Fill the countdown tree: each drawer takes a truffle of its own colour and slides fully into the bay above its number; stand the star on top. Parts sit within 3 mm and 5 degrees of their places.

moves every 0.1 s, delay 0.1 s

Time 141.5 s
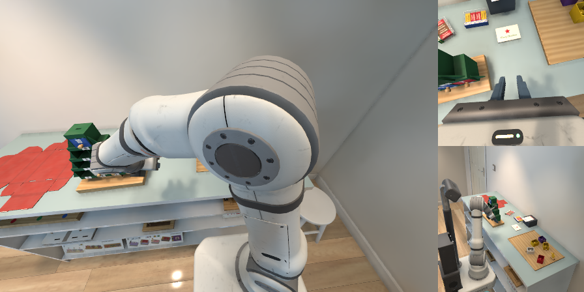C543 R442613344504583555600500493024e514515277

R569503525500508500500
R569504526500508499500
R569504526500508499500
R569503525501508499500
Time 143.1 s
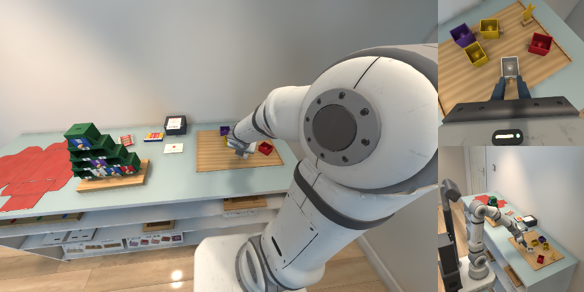C543 R530623373521583552592500462024e532513274

hold
hold
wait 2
R499504500
R499510500500499500500
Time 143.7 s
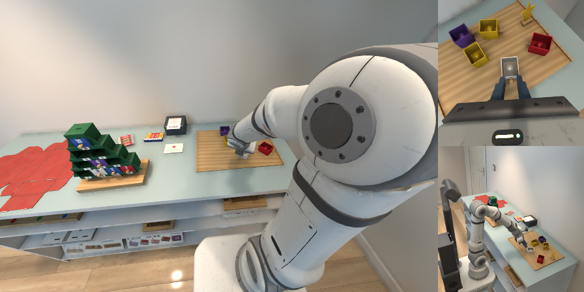C543 R530623373522583552592500461024e532513275

R499523501
R499533501
R499536502
R500531502
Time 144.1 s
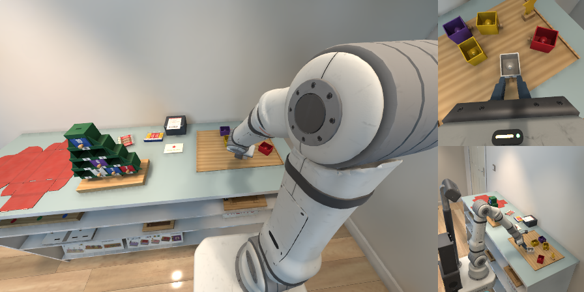C543 R529633373521583551592500462024e529514285

R501518502501500500500
R500508501
R500501500
hold
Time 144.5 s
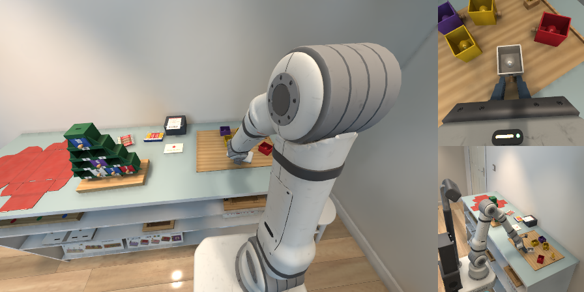C543 R529640374521583552592500462024e528515290

hold
R500499500500500500476
hold
hold
